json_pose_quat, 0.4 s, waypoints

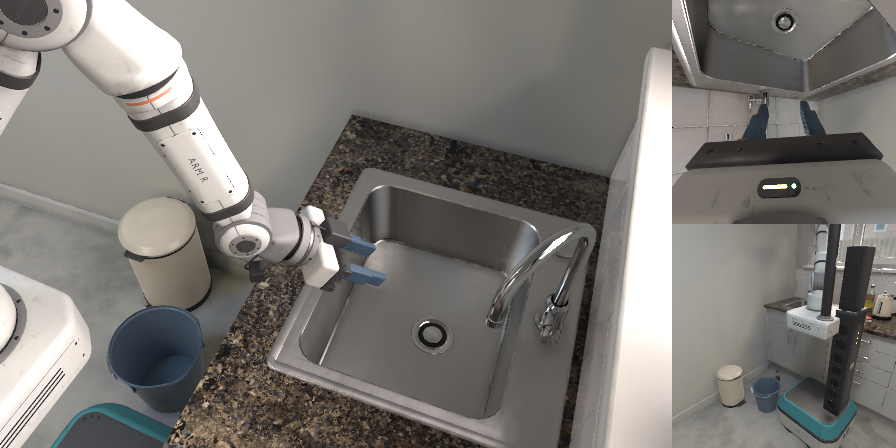R 400 -448 929, 47 -62 -63, 79 61 0, 45. Camera -120 -634 1673, 58 27 -77, 41 -91 -1
{"arm": {"position": [0.400, -0.448, 0.929], "rotation": [0.387, 0.398, 0.809, -0.192], "gripper": 0.045}}

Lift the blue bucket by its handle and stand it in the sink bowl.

{"arm": {"position": [0.477, -0.323, 0.882], "rotation": [0.343, 0.339, 0.855, -0.190]}}
